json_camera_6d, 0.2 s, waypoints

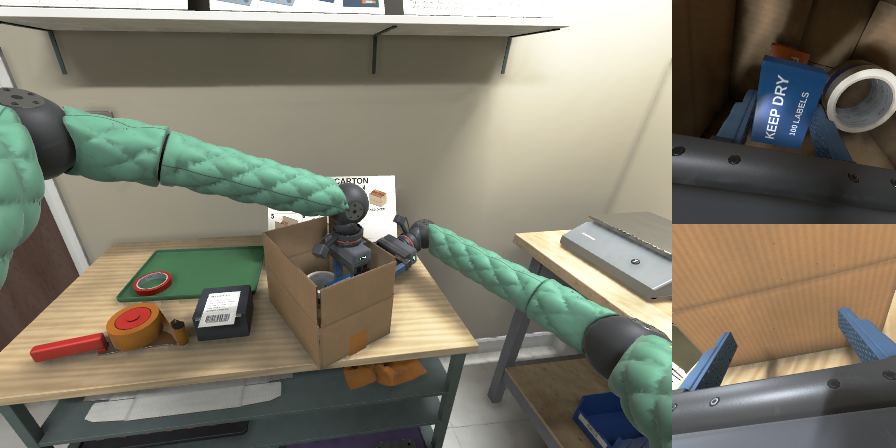R 95 117 839, -81 42 -40, -56 -37 75, 108. L 24 146 730, 0 90 44, -56 -36 74, 54. Base. Camera 573, 0 -90 -44
{"right": {"position": [0.095, 0.117, 0.839], "rotation": [-0.169, -0.830, -0.532, -0.557, -0.365, 0.746], "gripper": 0.108}, "left": {"position": [0.024, 0.146, 0.730], "rotation": [-0.826, 0.248, -0.506, -0.564, -0.362, 0.742], "gripper": 0.054}, "base": [0.000, 0.000, 0.000]}

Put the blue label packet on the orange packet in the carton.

{"right": {"position": [0.095, 0.117, 0.839], "rotation": [-0.170, -0.829, -0.532, -0.557, -0.365, 0.746], "gripper": 0.108}, "left": {"position": [0.024, 0.196, 0.753], "rotation": [-0.826, 0.247, -0.507, -0.564, -0.362, 0.742], "gripper": 0.051}, "base": [0.000, 0.000, 0.000]}
